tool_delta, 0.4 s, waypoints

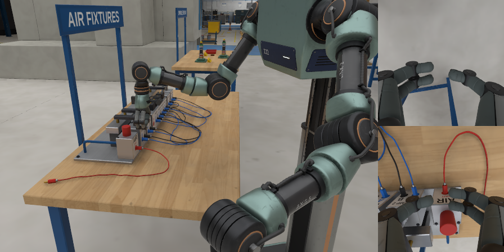R -189 454 1142, 0 100 0, -17 0 -99, 23, tips 0 -21 129, 12 19 131, -12 19 131. L 60 525 333, 1 100 0, 92 0 -40, 22, tips 0 20 130, 12 -19 130, -12 -19 131. Base. Camera 584, 0 37 93, 100 1 0

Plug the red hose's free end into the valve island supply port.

R501497499500500500501t500500500i500500500m500501500 L503500498500500500499t500501500i500500500m500500500 B458489408
